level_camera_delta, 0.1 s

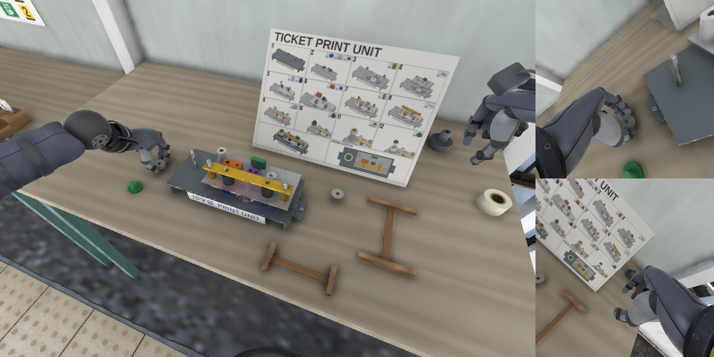R 359 321 331, 0 100 0, 18 0 98, 19, tips 15 23 125, 15 71 126, 6 43 74, -10 41 66, -21 39 60. L -293 505 472, 0 100 0, -25 0 -97, 23, tips 15 -26 124, 24 -64 125, 6 -64 126, -10 -40 62, -21 -39 56. Base. Head 0 50. Camera 1373, -1 77 64, 100 1 0

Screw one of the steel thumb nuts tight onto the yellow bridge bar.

R500500500500500500499t501500500i500500500m500500500r500501500l500500500 L505469498500498500485t501486496i499505498m500507497r500500497l500500498 B500500500
